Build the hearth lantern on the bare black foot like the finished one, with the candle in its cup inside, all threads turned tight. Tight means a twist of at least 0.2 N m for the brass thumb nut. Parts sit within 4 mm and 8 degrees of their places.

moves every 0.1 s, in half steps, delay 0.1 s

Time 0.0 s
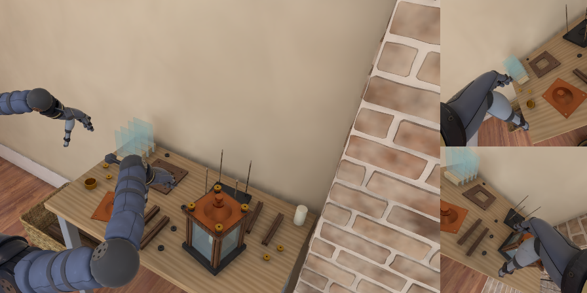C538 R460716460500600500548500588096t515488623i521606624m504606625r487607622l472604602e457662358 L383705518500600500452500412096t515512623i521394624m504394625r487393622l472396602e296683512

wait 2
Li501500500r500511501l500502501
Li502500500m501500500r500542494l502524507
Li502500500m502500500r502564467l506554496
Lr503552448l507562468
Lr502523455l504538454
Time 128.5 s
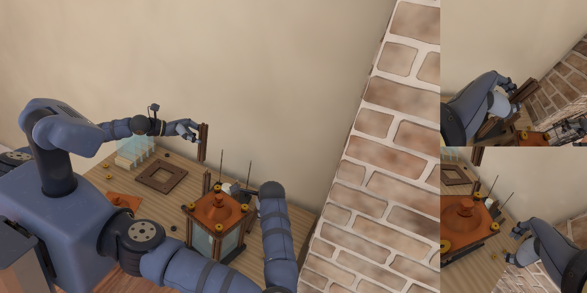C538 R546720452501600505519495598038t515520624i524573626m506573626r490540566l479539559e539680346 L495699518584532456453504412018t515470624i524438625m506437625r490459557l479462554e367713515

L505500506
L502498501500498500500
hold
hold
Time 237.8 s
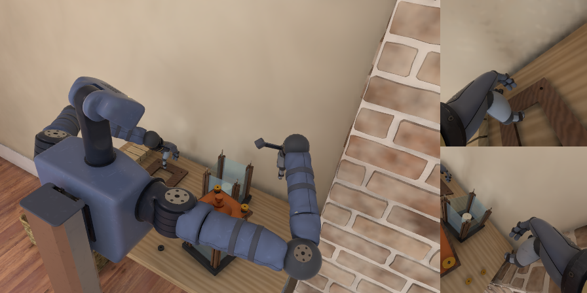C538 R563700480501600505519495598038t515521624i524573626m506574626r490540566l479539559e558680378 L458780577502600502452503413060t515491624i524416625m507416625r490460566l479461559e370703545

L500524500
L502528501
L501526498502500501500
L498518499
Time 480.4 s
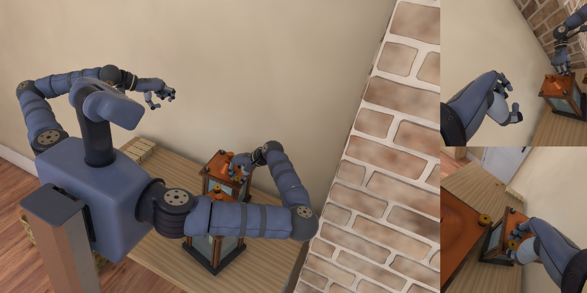C538 R531733503496600503426495567017t515530624i524561625m506563625r490541556l478541551e564685410 L460680541546588511415547478018t517476606i517430608m506456574r490460566l479461560e340674536

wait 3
R503498500
hold
hold
R501498498500516500500
R501498498500536500500
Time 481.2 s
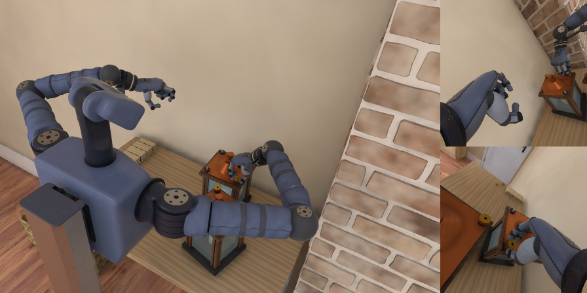C538 R531733503496600503429495570017t515530624i525561626m506563625r490543556l478542551e564685409 L459680541546588511415547478018t517476606i517430608m506456574r490460566l479461560e340674536

R501498498500550500500
R501498498500560500500
R501498498500564500500
R500498497502564501500e499486482
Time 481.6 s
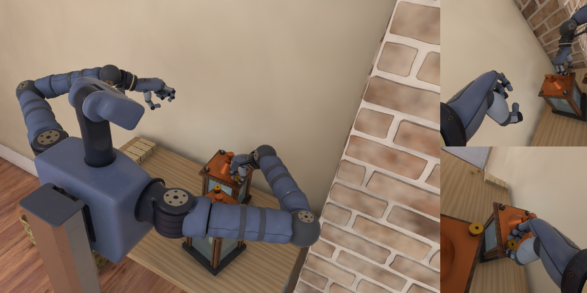C538 R531733503498600504458495591017t515530624i525561626m506563625r490543556l478542551e564683404 L459680541546588511415547478018t517476606i517430608m506456574r490460566l479461560e340674536

R498498499502554501500
R500498500500542500500
R501496498500524500500
hold
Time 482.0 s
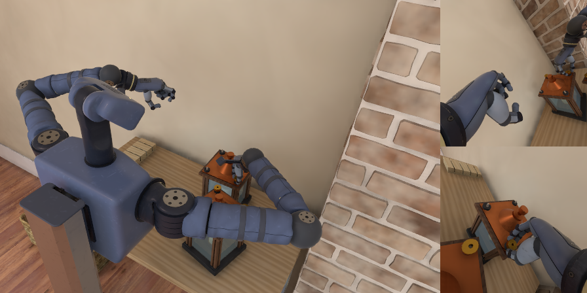C538 R531733503499600505494495600017t514530624i525561626m506563625r490543556l478542551e564682402 L459680541546588511415547478018t517476606i517430608m506456574r490460566l479461560e340674536

R501498498
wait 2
R501498498500518500500
R500498497498536499500
R498498499498550499500
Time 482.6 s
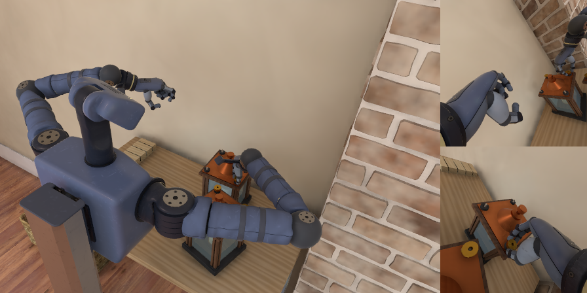C538 R531733503499600506499494600017t514530624i525561626m506563625r490543556l478542551e564682402 L460680541546588511415547478018t517476606i517430608m506456574r490460566l479461560e340674536

R498498499500560500500
R500498497500564500500
R498498499500562500500t505522492i496487495e499496559
R498498499500554500500
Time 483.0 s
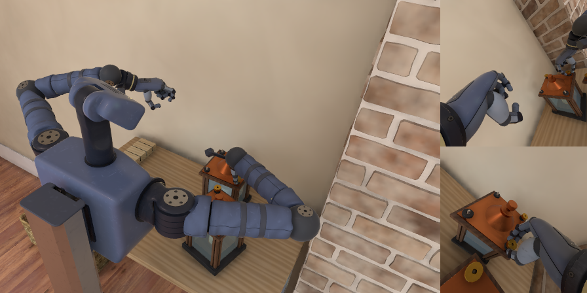C538 R531733503502600505545495589017t514530624i525561626m506564625r490543556l478542551e564683413 L460680541546588511415547478018t517476606i517430608m506456574r490460566l479461560e340674536

R500498497500542500500
R500498497500524500500
hold
hold
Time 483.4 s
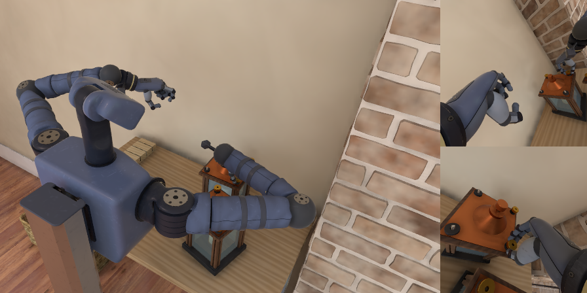C538 R530733503503600505566494575017t514530624i523561626m506563625r490543556l478542551e564683419 L460681542546588511415547478018t517476606i517430608m506456574r490460566l479461560e340674536

R500498497500514500500
R500498497500530500500
R500498497497544500500
R500498497497552500500
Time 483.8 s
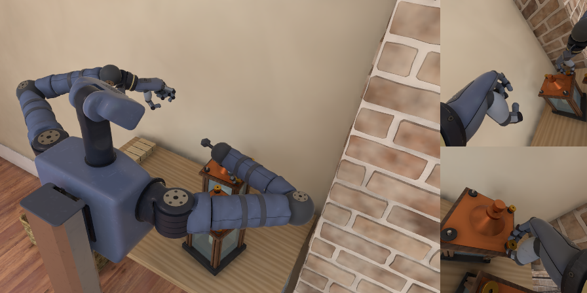C538 R530733503504600505574494567017t514530624i523561626m506564625r490543556l478542551e563683423 L460680541546588511415547478018t517476606i517430608m506456574r490460566l479461560e340674536

R500498497500548500500
R500498497500536500500
R498498496500520500500e491498526
hold
